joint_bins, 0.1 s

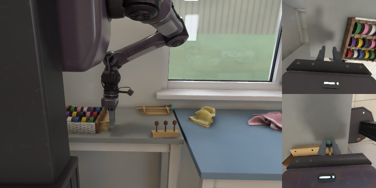R joints 74 30 -110 102 -66 -19 72, 377 -97 42, 0 0 -100, -100 2 0, 20. L joints 104 50 -126 105 -63 2 -37, 453 255 146, 0 0 -100, -1 -100 0, 24. Torso joints 799. Camera -468 -228 411, 96 0 -27, 0 -100 1

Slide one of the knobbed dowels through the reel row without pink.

127 123 130 125 126 128 131 0 128 128 128 128 128 128 128 57 128
